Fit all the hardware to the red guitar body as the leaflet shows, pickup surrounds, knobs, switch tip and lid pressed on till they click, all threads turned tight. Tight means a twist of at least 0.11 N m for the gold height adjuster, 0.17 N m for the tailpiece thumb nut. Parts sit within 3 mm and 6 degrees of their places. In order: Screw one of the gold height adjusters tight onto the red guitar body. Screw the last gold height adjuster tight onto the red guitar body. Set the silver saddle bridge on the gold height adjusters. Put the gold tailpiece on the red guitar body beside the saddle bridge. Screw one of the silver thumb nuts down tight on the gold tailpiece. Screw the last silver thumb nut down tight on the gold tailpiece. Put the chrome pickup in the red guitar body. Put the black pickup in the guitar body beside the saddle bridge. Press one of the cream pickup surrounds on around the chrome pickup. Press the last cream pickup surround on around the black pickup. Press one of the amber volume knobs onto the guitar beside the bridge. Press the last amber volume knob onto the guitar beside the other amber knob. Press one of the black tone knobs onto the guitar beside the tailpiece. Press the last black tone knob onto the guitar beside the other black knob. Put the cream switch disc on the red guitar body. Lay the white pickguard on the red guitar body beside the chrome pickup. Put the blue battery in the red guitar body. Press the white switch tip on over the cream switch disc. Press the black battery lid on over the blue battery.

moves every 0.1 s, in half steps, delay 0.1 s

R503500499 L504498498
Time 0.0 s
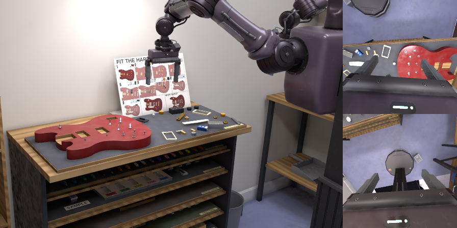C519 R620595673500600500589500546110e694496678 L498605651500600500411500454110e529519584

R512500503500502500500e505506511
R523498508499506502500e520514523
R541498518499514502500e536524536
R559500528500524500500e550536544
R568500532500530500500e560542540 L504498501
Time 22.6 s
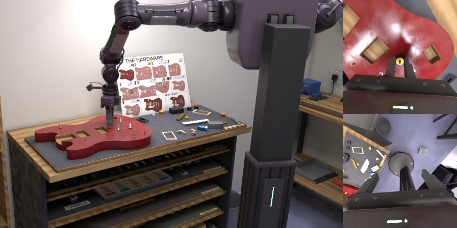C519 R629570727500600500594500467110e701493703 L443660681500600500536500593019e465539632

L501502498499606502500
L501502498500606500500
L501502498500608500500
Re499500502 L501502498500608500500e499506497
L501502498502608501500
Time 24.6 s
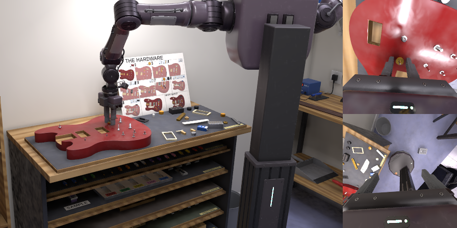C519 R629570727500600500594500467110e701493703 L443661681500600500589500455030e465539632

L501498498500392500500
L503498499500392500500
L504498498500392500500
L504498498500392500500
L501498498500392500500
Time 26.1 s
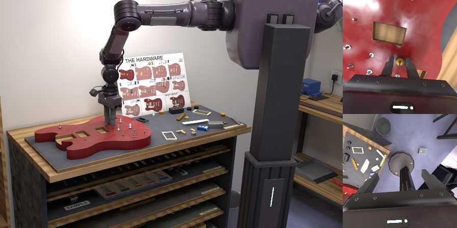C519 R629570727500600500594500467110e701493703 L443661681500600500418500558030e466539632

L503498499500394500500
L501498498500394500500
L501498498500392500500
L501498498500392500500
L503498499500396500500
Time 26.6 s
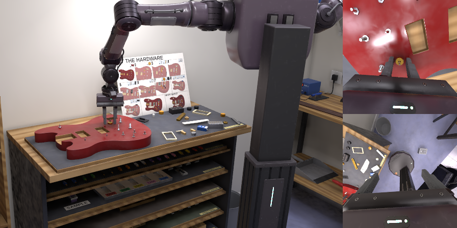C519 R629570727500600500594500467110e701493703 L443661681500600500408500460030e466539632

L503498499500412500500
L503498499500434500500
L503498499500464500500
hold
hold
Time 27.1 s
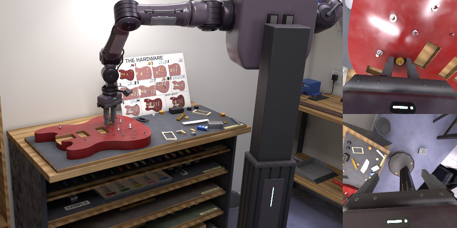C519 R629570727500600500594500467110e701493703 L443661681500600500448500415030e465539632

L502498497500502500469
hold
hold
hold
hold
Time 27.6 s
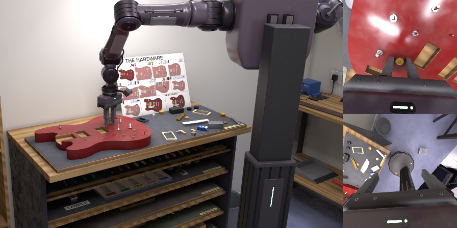C519 R629570727500600500594500467110e701493703 L443661681501600500447500415026e465539632

hold
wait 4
L504496498
hold
hold
hold
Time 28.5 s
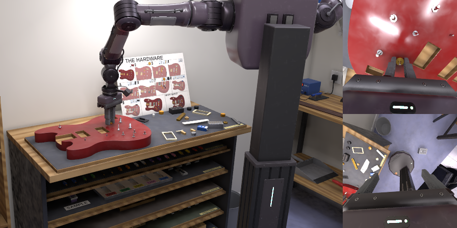C519 R629570727500600500594500467110e701493703 L443661681500600500447500415019e466539632

L504496498502546501500
L504496498502592501500
L504496498500606500500
L504496498500606500500
L504496498500608500500
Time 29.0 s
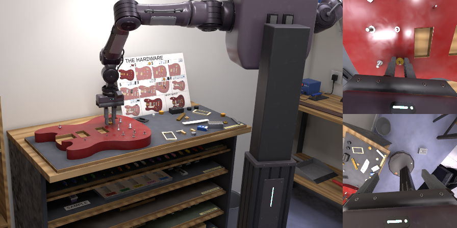C519 R629570727500600500594500467110e701493703 L443661681500600501403500474019e466539632

L504496498500608500500
L504496498500608500500
L504496498500608500500
L504496498500608500500
L504496498500610500500
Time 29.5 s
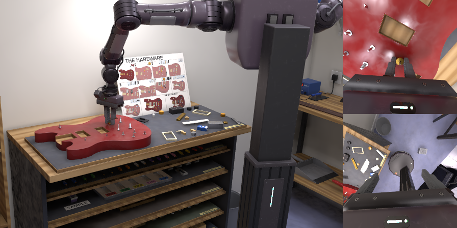C519 R629570727500600500594500467110e701493703 L443661681500600500428500570019e465539632

L504496498500608500500
L504496498500608500500
L504496498500608500500
L504496498500608500500
L503496499500608500500
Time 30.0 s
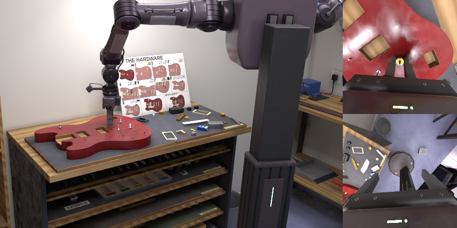C519 R629570727500600500594500467110e701493703 L443661681500600499533501594019e465538633

L503496499500610500500
L503496499500608500500
L503496499500608500500
L503496499500608500500
L503496499500608500500
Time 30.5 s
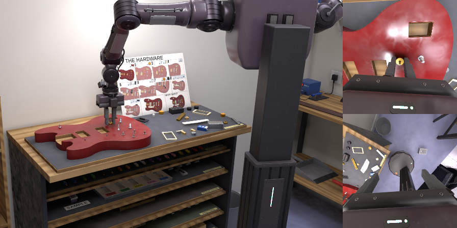C519 R629570727500600500594500467110e701493703 L443661681500600499596501530019e465538633

L503496499500608500500
Re495498504 L503496499500608500500e501506496
L503496499501608498500
L503496499501614498500
L503496499500592500500
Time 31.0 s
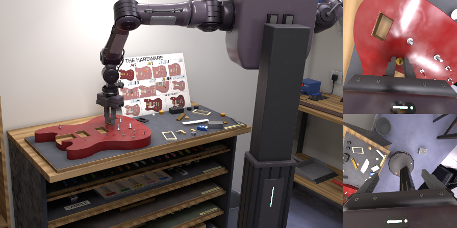C519 R629570727500600500594500467110e701493703 L443661681500600500575500434019e465539632

L503496499500564500511
L503496499500536500500
hold
hold
hold
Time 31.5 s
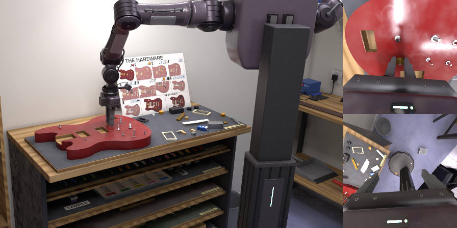C519 R629570727500600500594500467110e701493703 L443661682500600500551500414030e465539633

L504498498
L504498498500492500500
L502498497500454500500
L502498497502414501500
L501498498502396501500
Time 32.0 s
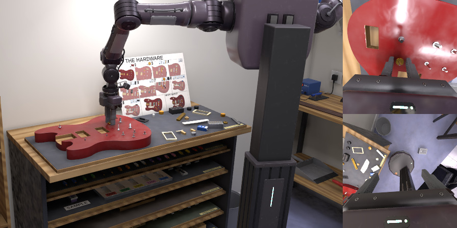C519 R629570727500600500594500467110e701493703 L443661681500600500577500436030e465538632

L501498498500392500500
L502498497500392500500
L504498498500392500500
L503498499500392500500
L501496498500394500500
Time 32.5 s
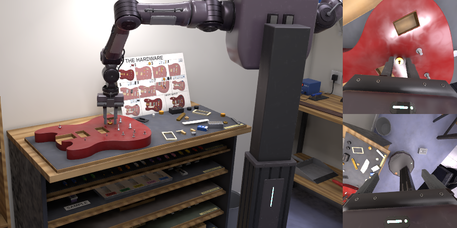C519 R629570727500600500594500467110e701493703 L443661681500600500590500543030e465538633

L501496498500394500500
L504498498500392500500
L504498498499392502500
L501498498499392502500
L503498499500392500500
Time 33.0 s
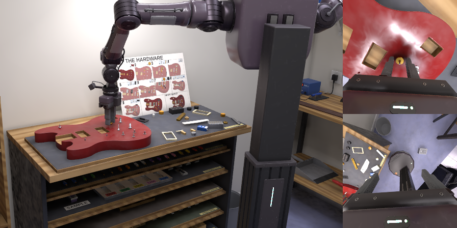C519 R629570727500600500594500467110e701493703 L443660681500600499520501598030e465538633

L503498499500392500500
L503498499500392500500
L502498497500392500500
L502496497500394500500
L503496499500392500500
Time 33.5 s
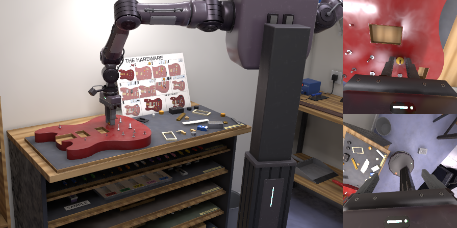C519 R629570727500600500594500467110e701493703 L443660681501600500420501560030e465538633

Re498500503 L503498499500392500500e501508498
L503498499500392500500
L502496501500388500500
L503498495499392502500
L501498498499392502500
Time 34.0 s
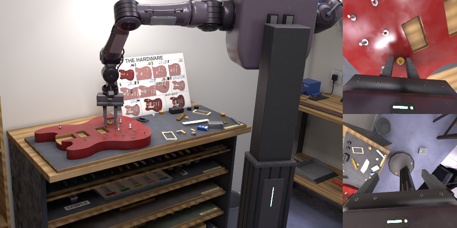C519 R629570727500600500594500467110e701494703 L444660681500600500404500472030e466539632

L501498498500396500500
L503498499500414500500
L503498499500436500500
L503498499500464500500
hold
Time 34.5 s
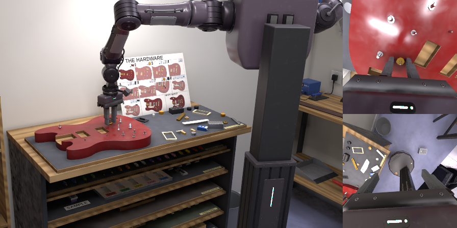C519 R629570727500600500594500467110e701494703 L443660681500600500445500416030e465539632

hold
L502498497502500501470
hold
hold
hold
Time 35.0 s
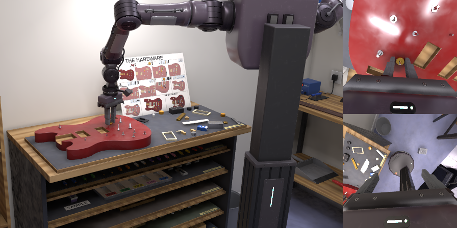C519 R629570727500600500594500467110e701494703 L443660681500600500446500416020e466539632

hold
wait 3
L503498499501546498500
L503498499500592500500
L503498499500608500500
L504498501500608500500
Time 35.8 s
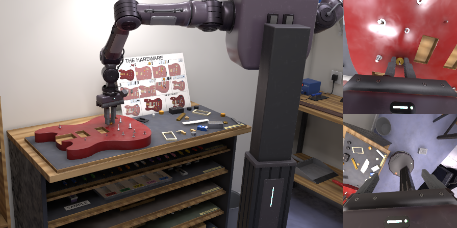C519 R629570727500600500594500467110e701494703 L443660681500600500410500457019e466539632

L504498501500608500500
L504498501500608500500
L504498501500608500500
L504498501501608498500
L504498501501608498500
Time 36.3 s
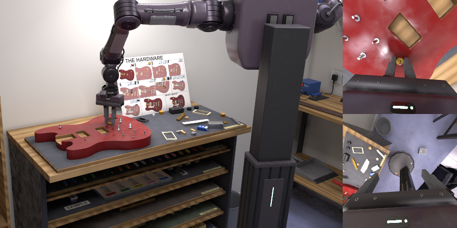C519 R629570727500600500594500467110e701494703 L443660681500600500416500555019e465538632

L506498499500608500500
L506498499500608500500
L506498499500608500500
L506498499500608500500
L506498499500610500500
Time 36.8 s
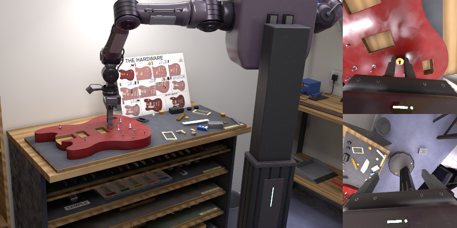C519 R629570727500600500594500467110e701494703 L443660681500600500494500600019e465538633

Re495498504 L506498499500608500500e500508500
L506498499498608499500
L506498499498612499500
L506498499500610500500
L506498499500608500500
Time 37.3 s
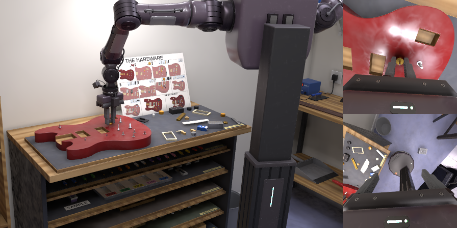C519 R629570727500600500594500467110e701494703 L443660681499600500583501556019e465539632

L504498498500608500500
L504498498500608500500
L504498498500608500500
L504498498500608500500
L504498498498606499500
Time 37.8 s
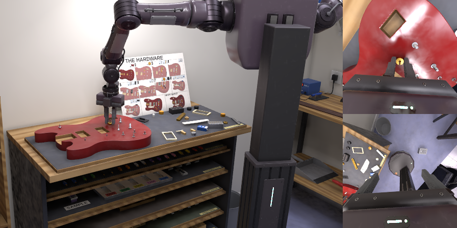C519 R629570727500600500594500467110e701494703 L443660681499600500591501458019e465538632

L504498498498588499500
L504498498500564500511
L504498498500536500500
hold
hold
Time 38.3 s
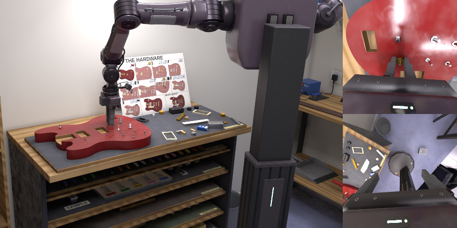C519 R629570727500600500594500467110e701494703 L443660681499600500550501413019e465538632

hold
hold
L501498498500492500500
L500498500500454500500
L500498500500414500500
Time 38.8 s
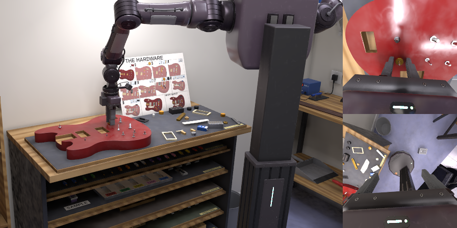C519 R629570727500600500594500467110e701494703 L444660681500600500556500417030e465538633

L501498498500396500500
L504498498500392500500
L503498499502392501500
L501498498502392501500
L502498497500392500500
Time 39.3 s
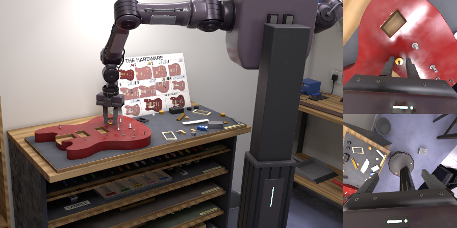C519 R629570727500600500594500467110e701494703 L443661682500600500600500501030e465538633

L501498498500392500500
L503498499500394500500
Re496498502 L503498499500394500500e501508498
L503498499500392500500
L500496500500386500500
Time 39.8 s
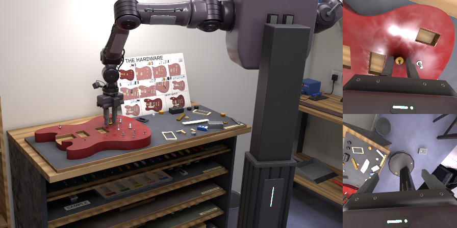C519 R629570727500600500594500467110e701494703 L443661682500600500553500585030e465539632

L503498495497390501500
L504498498499392502500
L503498499500392500500
L501498498500392500500
L503498499500394500500
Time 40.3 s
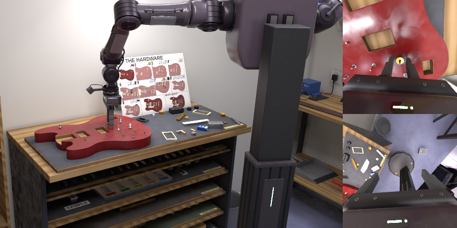C519 R629570727500600500594500467110e701494703 L443660681500600499452501587030e465539633

L503498499500394500500
L503498499500392500500
L501498498500392500500
L502498497500392500500
L502498497500392500500
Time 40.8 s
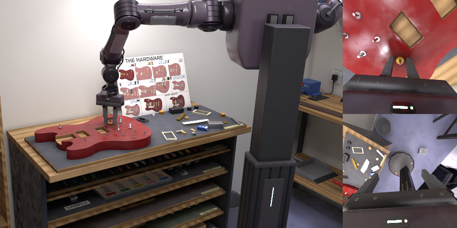C519 R629570727500600500594500467110e701494703 L443661682501600500400501504030e465539633

L503498499500392500500
L503498499500396500500
L503498499500414500500
L501498498500436500500
L501498498500464500500
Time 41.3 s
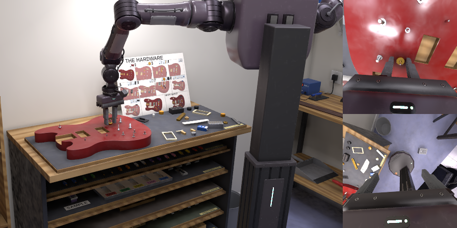C519 R629570727500600500594500467110e701494703 L443661682501600501436501423030e465539632

hold
hold
L504498498500502500470
hold
hold
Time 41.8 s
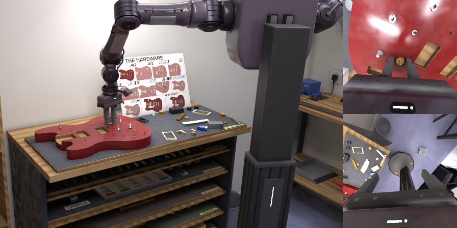C519 R629570727500600500594500467110e701494703 L443661682501600500444501417030e465539632

L501498498
hold
hold
hold
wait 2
L503498499502544501500
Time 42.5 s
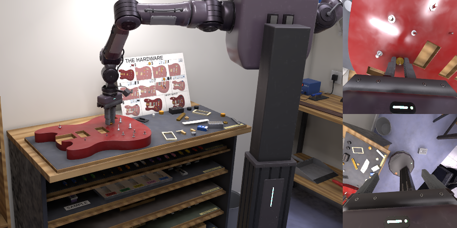C519 R629570727500600500594500467110e701494703 L443661681501600500444501417019e465539633

L503498499502590501500
L503498499500606500500
L503498499500608500500
L504498501500608500500
L504498501500608500500
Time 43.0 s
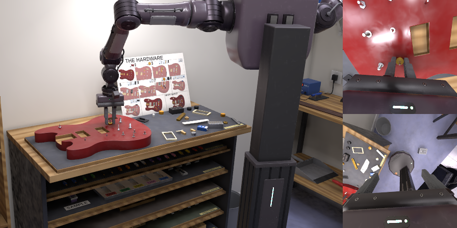C519 R629570727500600500594500467110e701494703 L443661681501600500401500488019e465538633

L504498501500608500500
L504498501500608500500
L504498501501608498500
L504498501501608498500
L504498501501608498500
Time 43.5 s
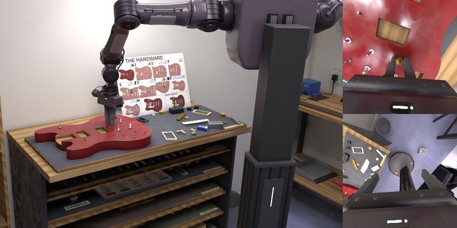C519 R629570727500600500594500467110e701494703 L443661681500600499438501579019e465538633

L504498501500608500500
L504498501500608500500
L504498501501608498500
L504498501501608498500
L504498501500606500500
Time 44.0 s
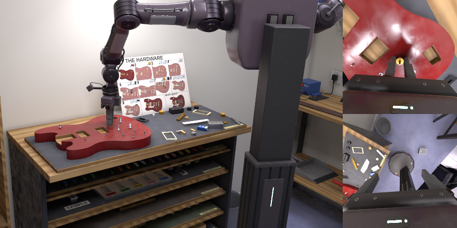C519 R629570727500600500594500467110e701494703 L443661681500600499536501593019e465538634

L504498501502606501500
L503498499501608498500
L503498499501608498500
L503498499500608500500
L503498499500608500500
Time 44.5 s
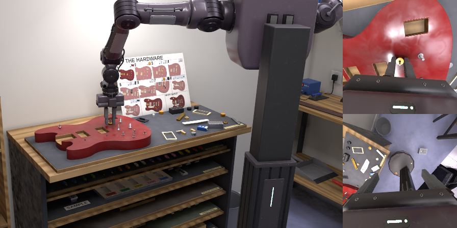C519 R629570727500600500594500467110e701494703 L443661681500600500598501518019e465538634

L503498499501608498500
L503498499501608498500
L503498499500604500500
L503498499500586500500
L503498499500564500511
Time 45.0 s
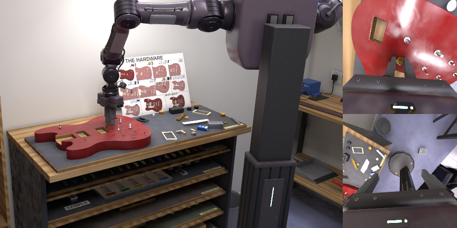C519 R629570727500600500594500467110e701494703 L443661681499600500568500427019e465537634

L503498499500536500500
hold
hold
hold
hold
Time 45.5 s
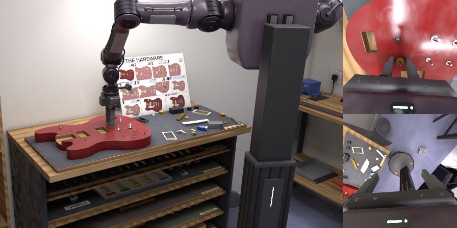C519 R629570727500600500594500467110e701494703 L443661682500600500550500413030e465537634

L502498497500492500500
L502498497500454500500
L501498498500414500500
L501498498500396500500
Re496498502 L504498498500394500500e501508496
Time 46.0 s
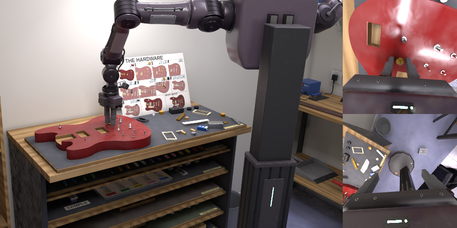C519 R629570727500600500594500467110e701494703 L443661682500600500582500443030e465538634

L504498498500392500500
L502498501502382501500
L502498497499388502500
L502498497499392502500
L503498499500392500500
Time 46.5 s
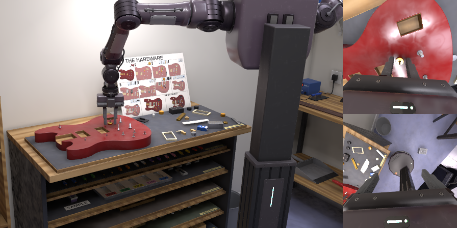C519 R629570727500600500594500467110e701494703 L443661681500600499591500541030e465538633

L503498499500392500500
L503498499500394500500
L501498498500394500500
L502498497500392500500
L504498498499392502500
